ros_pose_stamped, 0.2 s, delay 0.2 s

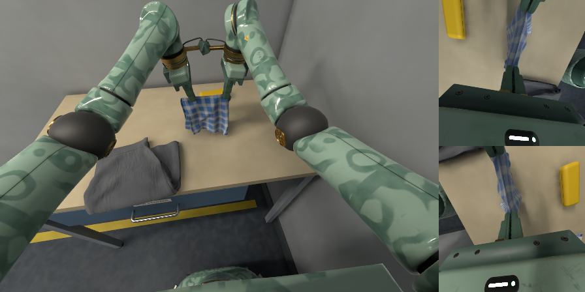R 643 -78 984, 6 15 -99, 100 5 7, 2. L 638 36 985, 8 -21 -97, -100 -5 -7, 2. Base. Head -6 52. Camera 162 -7 1317, 62 -6 -79, -10 -100 0
right_pose: {position: {x: 0.6429, y: -0.0784, z: 0.9840}, orientation: {x: -0.684, y: -0.724, z: -0.077, w: 0.030}}
right_gripper: {position: 0.0019}
left_pose: {position: {x: 0.6377, y: 0.0364, z: 0.9848}, orientation: {x: 0.719, y: -0.686, z: 0.102, w: 0.046}}
left_gripper: {position: 0.0024}
base: {forward: 0.0000, left: 0.0000, turn_left: 0.000}
head: {pan: -0.100, tilt: 0.902}

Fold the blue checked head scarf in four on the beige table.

right_pose: {position: {x: 0.6397, y: -0.0801, z: 0.9661}, orientation: {x: -0.684, y: -0.722, z: -0.103, w: 0.004}}
right_gripper: {position: 0.0000}
left_pose: {position: {x: 0.6346, y: 0.0369, z: 0.9681}, orientation: {x: 0.714, y: -0.688, z: 0.125, w: 0.019}}
left_gripper: {position: 0.0000}
base: {forward: 0.0000, left: -0.0002, turn_left: 0.000}
